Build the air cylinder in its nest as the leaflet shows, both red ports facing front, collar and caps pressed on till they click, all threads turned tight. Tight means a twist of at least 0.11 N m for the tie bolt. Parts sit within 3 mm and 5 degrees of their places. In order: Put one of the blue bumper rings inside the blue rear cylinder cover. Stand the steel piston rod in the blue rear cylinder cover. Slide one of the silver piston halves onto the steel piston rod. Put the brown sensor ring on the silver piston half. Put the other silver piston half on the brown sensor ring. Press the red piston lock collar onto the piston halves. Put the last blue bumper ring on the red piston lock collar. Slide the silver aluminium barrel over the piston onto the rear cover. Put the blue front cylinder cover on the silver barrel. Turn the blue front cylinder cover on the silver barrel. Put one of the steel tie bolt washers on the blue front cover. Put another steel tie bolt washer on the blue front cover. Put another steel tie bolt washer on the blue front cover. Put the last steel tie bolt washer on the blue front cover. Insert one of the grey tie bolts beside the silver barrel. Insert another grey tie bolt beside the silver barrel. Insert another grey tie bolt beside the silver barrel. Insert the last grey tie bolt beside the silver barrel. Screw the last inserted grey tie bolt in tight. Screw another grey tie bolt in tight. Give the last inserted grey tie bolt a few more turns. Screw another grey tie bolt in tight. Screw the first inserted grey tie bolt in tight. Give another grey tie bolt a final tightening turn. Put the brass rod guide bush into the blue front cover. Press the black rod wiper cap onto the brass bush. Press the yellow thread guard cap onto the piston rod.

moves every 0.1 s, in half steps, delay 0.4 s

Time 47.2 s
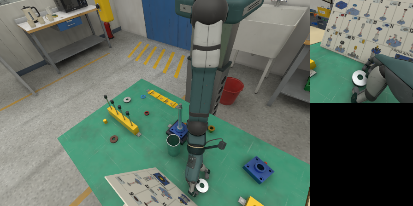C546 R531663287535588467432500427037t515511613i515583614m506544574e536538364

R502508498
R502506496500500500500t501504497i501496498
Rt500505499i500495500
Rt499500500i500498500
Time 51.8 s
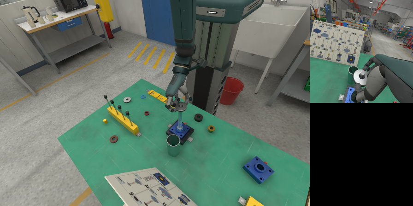C546 R518618347527588460417500444028t516518607i516576608m506545563e519486371

R498570500
R500576502
R500576502
R498572502
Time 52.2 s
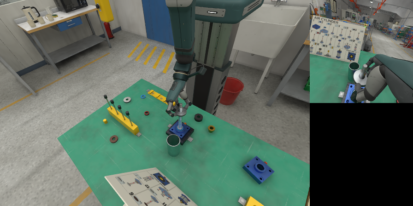C546 R518625347527588460417500444028t516518607i516576608m506545563e518494369

R498564502
R498546502
R500526502
R500512502
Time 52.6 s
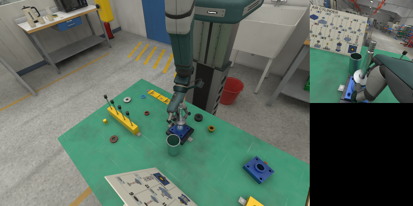C546 R518643347527588460417500444027t516518607i516576608m506545563e517511366

hold
hold
hold
Rt501503499i500497499
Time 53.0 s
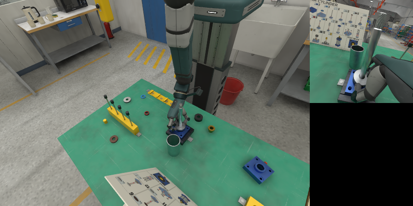C546 R518651347527588460417500444027t516518607i516576608m506545563e517521367

Rt499500500i500499500
Rt499498501i500502500
Rt499495503i500504503
Rt498493506i499506507m500499503
Rt499494505i499506507m500499507
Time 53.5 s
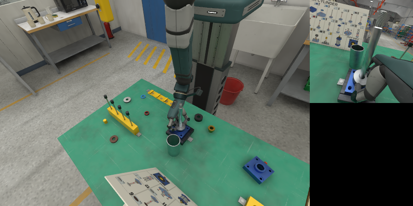C546 R518652347527588460417500444028t516518607i516576608m506545563e517522367

Rt500497504i499502504m500498507
Rm500499507
Ri500499499m500500505
Rm500501504
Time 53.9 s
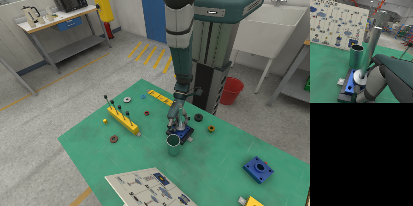C546 R518652347527588460417500444036t515512611i515582613m506544564e517522367

hold
hold
R492490510500504500500
R482474528500508500500
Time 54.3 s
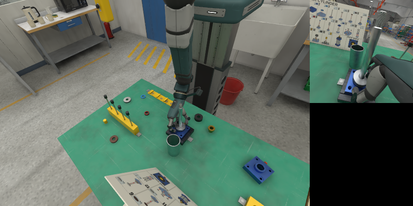C546 R518652347527588460417500444037t515511614i515583615m506543572e517522367

R476464538500512500500
R478464536500510498500
R484474524500508500500
R494488512
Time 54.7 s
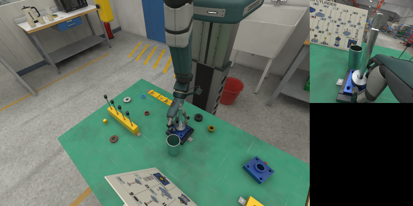C546 R517651348526588460416500445038t515511614i515583614m506544574e516521367

hold
hold
hold
Rt514507502i500509502m500500505
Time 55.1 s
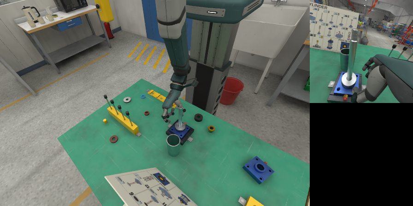C546 R512644355523588458412500452038t515511614i515583614m506544574e511515369

Rt540526499i503525503m498510532
Rt554548487i507547493m497553551
Rt543565471i507548483m498598530
Rt511568462i508530484m500600496
Rt488553469i506512491
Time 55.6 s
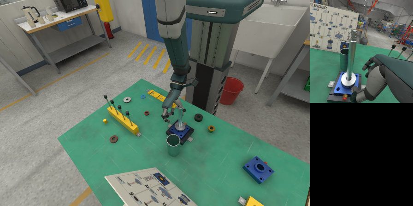C546 R512643355523588458412500452037t522513615i515588615m506543577e511515370

Rt483531481i504506495m501514491
Rt490507498i498492508m500494505
Rt492488510i492463524m499456520
Rt486472514i490430528m500413502
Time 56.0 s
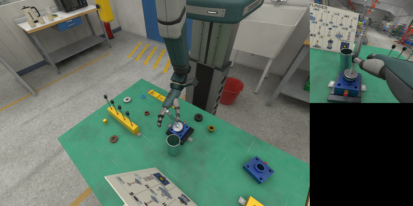C546 R513643355523588458413500452048t578571593i522637603m503630620e511515370

Rt474460508i495423516m502407466
Rt467458497i499441502m503438454
Ri501470496
Rt485482494
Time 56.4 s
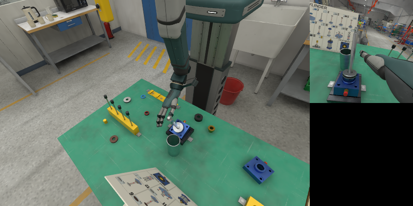C546 R512643355523588458412500452013t558594583i520620617m504624622e511515370

Rt494494497i501496499m500499494
Rt498497497m500500495
R498498500t499499498
R482482498504502500500m500500498
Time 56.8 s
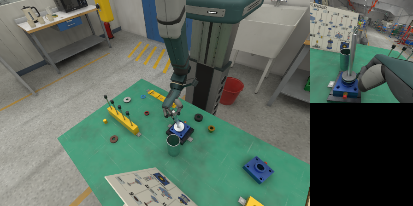C546 R512643355523588458412500452000t527549585i517552626m506544580e511515370

R464460494508504500500t498500498m500500499
R446440491510506500500
R432426491512506502500
R422426489516504502500
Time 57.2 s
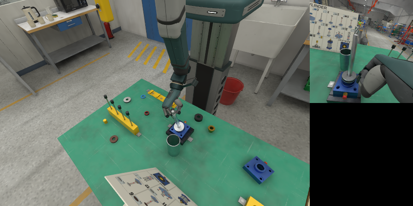C546 R512643355523588458412500452000t523544582i517549625m506543575e510515370

R414434487518504500500
R404452487518502500500
R394470485520500502500
R390482485520496502500
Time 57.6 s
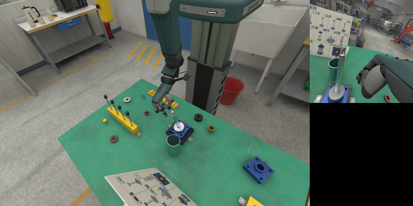C546 R499630353521591464410503456000t521544580i517548625m506543574e505498374

R388490485520494502500
R390494487520492500500
R390498487520488502500
R392516487520484502500
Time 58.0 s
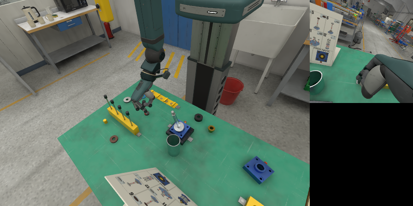C546 R479621350520595477410508457000t521544580i517548625m506543574e500482384

R398538489518484502500
R414562491514484502500
R430580493512484504500
R444590493510486504500
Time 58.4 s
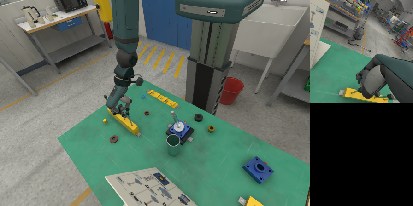C546 R455620346519598493413514452000t521544580i517548625m506543574e494483390

R450590495508488504500
R462574496506490504500
R474554498504492502500
R486530500
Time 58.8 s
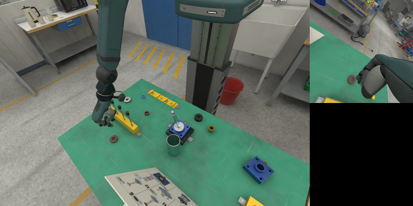C546 R438635344518598507419519444000t521544580i517548625m506543574e487501390

hold
R500500500498500502500
hold
R500500500
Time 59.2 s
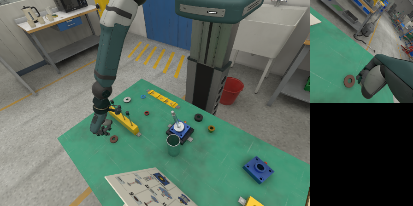C546 R430649343517598513423521439000t521544580i517548625m506543574e485521391

R500502502
R504516502
R510532502
R512540502500498500500
R512542502
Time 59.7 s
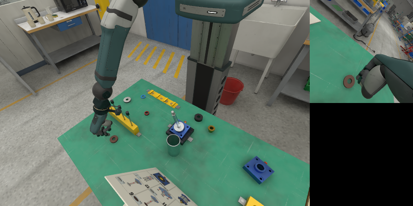C546 R430649343516598512423520439000t521544580i517548625m506543574e485523392

R508534502
R502524500
hold
R500504500
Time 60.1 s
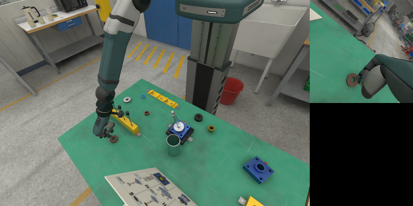C546 R432655344516598513424520439000t521544580i517548625m506543574e486528392

hold
hold
R514500486500496500500
R528500472500494500500
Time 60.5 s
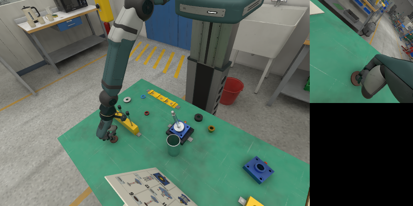C546 R433660344516598513424520439000t521544580i517548625m506543574e487534392

R534500466500492500500
R536500466500490500500
R536500466500490500500
R536500466500492500500
R536500464500492500500
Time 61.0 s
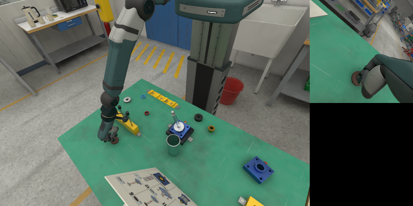C546 R435660341515598513425520437000t521544580i517548625m506543574e488534391

R536500464500492500500
R538500464500490500500
R536500466500490500500
R536500464500492500500
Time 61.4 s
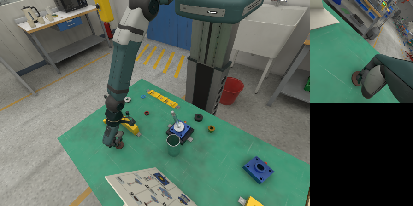C546 R443660334514598514430520432000t521544580i517548625m506543574e492533387

R536500464500492500500
R538500464500490500500
R536500466500492500500
R532500468500492500500
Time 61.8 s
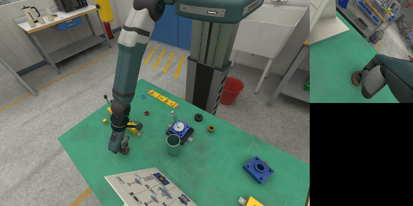C546 R451660327513598515435520427000t521544580i517548625m506543574e496533383

R528500472500494500500
R518500482500496500500
hold
R502498498
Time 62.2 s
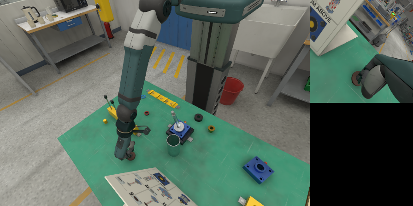C546 R459660320512598516440520423000t521544580i517548625m506543574e500534379

hold
hold
R500488500
R500474502
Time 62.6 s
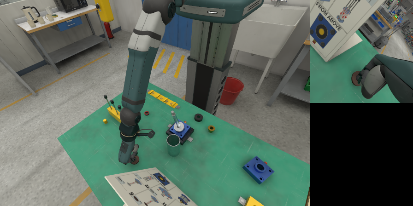C546 R462660316512598516442520421000t521544580i517548625m506543574e502535378

R500458502
R500446500
R500448498500500500500
R502460498
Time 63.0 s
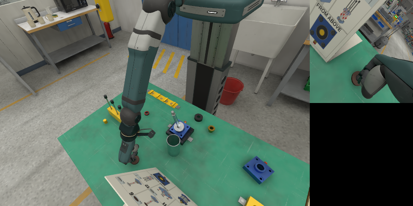C546 R463660316512598516442520421000t521544580i517548625m506543574e502533377

R502478500
R500492500
hold
hold
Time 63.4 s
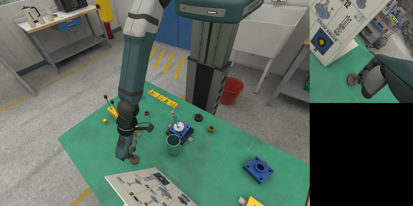C546 R462649316512598516442519421000t521544580i517548625m506543574e501522376

hold
Rt500500508i499508502
Rt498492529i497527504
Rt495467543i497546502
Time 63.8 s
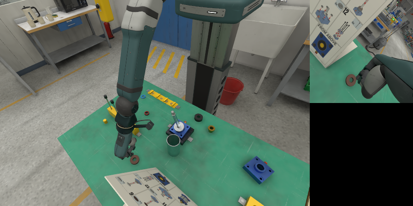C546 R463646316512598516442520421000t521544580i517548625m506543574e501519376

Rt495449535i499550498
Rt496453517i500536495
Rt499470501
Rt499487498
hold
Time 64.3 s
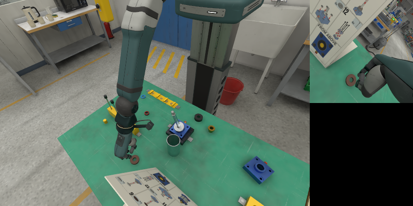C546 R463646316512598516442520421004t519538607i515570629m506543574e501519376

hold
R500502502496508498500t500509501i500490501
R498504506492518496500t500516500i500487501
R496508510488528494500t500515499i500487500
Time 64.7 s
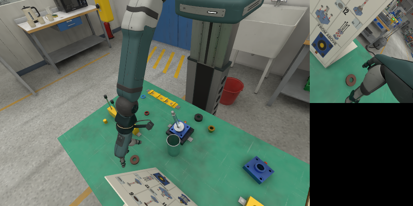C546 R463646316512598516442520421069t516490624i515604624m506543574e501519376

R496510510484532494500t500511494i500489491
R498512512482532494500t500510488i500489485
R498514514480532494500t500504494i500496492
R498514514478532494500t500504493i500497492
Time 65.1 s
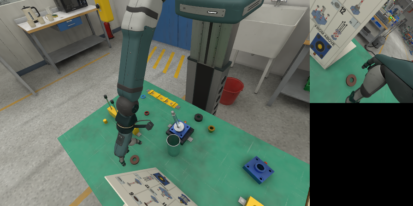C546 R463647316514598513438519424058t515496624i515595626m506543574e501519376

R498514514478532496500t500502497i500499498
R498516516476530496500t500506497i501495498m500500498
R500518518474528498500t500502498i500499500m500500499
R498520518472526500500t500503499i500498500m500500499
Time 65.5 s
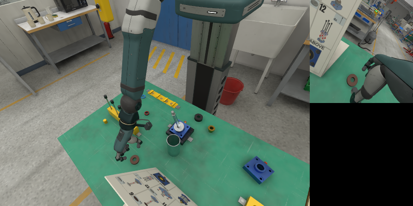C546 R462649318520598498424514437038t515510616i515581615m506543574e499519377

R498520516472524500500t500505499i500496499m500500497
R500516514478518500500t500499498i500501499m500500501
R500512510484512502500t500499500i500500499m500500501
R500506504490506502500t500496498i500504499m500500503
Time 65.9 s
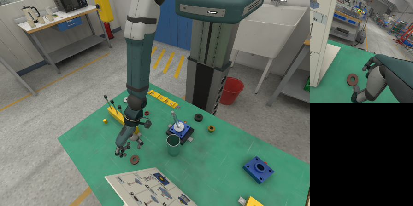C546 R462652320520594474410507456032t516514612i516579612m506543573e498522378

Rt500498499m500500501
hold
hold
R502516484502498500500
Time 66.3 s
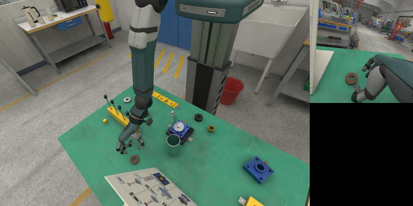C546 R462655322516589457405501468029t515516610i516577611m506543572e498527379

R504530468502494500500
R506536466500494500500
R504532472
R504520486500498500500
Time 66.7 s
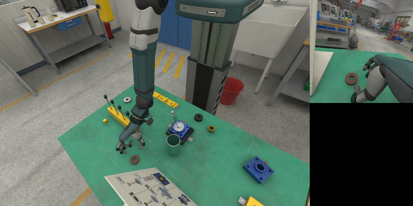C546 R461656322515588454405500469034t515513609i516580610m506543574e498528380

R502506496
hold
hold
R498502500t501505497i501495497
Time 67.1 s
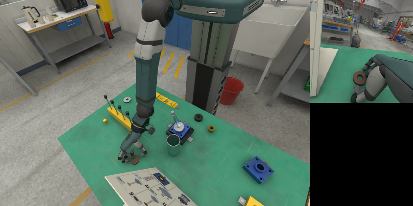C546 R463664315517588455406500466034t515513609i516580610m506543574e501537379

R498504498
R500504498i501495498
R500502498t500505499i500495500
R500502500t500505500
Ri500495500
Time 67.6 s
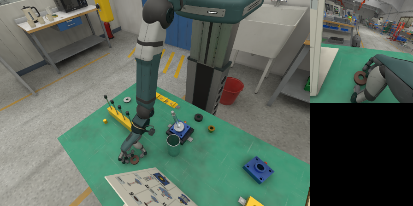C546 R463664315517588455406500466030t516516608i516578608m506543574e502539380

R500500500t500499500i500499500
Rt500501499i501497499m500500498
Rt500502499i501496499m500500497
Rm500500497
Rt500504499i500495499m500500497
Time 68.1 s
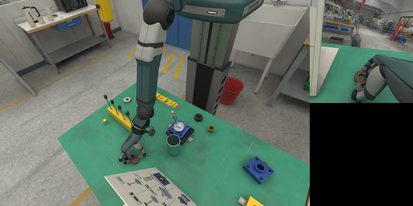C546 R463665315517588455406500466023t516520607i517573608m506543574e502540380

Rt500504499m500500497
Rm500500497
Rm500500497
Rt500502499i500497499m500500497
Rm500501498
hold
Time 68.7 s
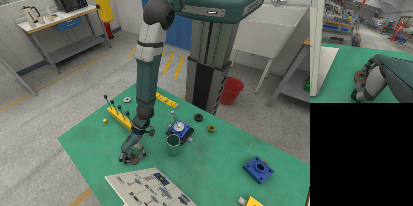C546 R463665315517588455406500466022t516521606i517572608m506544570e502540380

Rm500500501
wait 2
R500492500
R500484500
R502470502
R508454504
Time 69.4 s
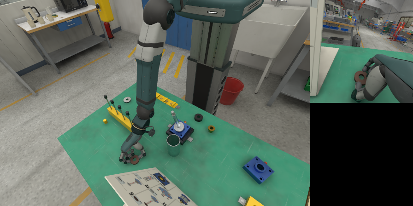C546 R463665315517588455406500466022t517521606i517572608m506544567e502540380

R524434512500498500500
R544424522500496500500
R558420531500494500500
R566420535500494500500i501496499
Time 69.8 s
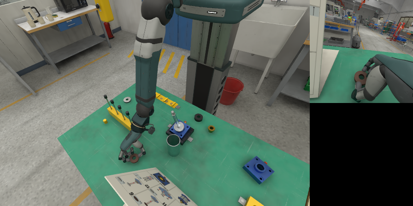C546 R463660315517588455406500466022t517521606i517572608m506544567e501535379

R568420535500494500500t500503500i501495499m500500499
R568422533500492500500t500503499m500501498
R570422533500492498500t500504499
R570422533500492498500m500501497
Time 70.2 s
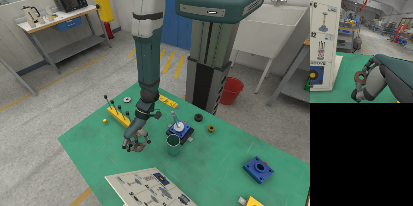C546 R472644321517588455407500463022t517521606i517572608m506544567e501516376

R570420533500492498500
R570422533500490498500m500500498
R572426535502490500500
R576434537500490500500
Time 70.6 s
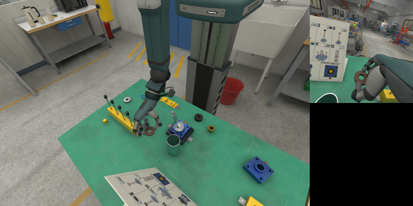C546 R486626329519588456409499459022t517521607i517572608m506545565e505497375

R584462541500488498500
R586490543500486498500
R568510533500488500500
R548518521500492500500
